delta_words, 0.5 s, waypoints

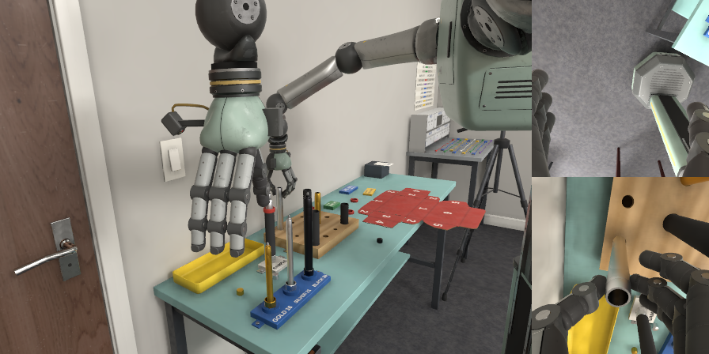R 34 376 1202, 1 100 0, 92 -1 -39, 17, tips 0 -20 145, 23 26 147, 0 15 145, -23 26 146. L -35 156 409, 0 100 0, 32 0 95, 126, tips 0 76 145, 23 -74 147, 0 -74 147, -23 -74 147. Base. Camera 524, -1 26 97, 100 4 0

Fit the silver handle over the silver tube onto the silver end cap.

R right 1 up 59 near 12 ccw 14 close 15t500517493i500500499m500482492r500500500 L right 0 B500500500
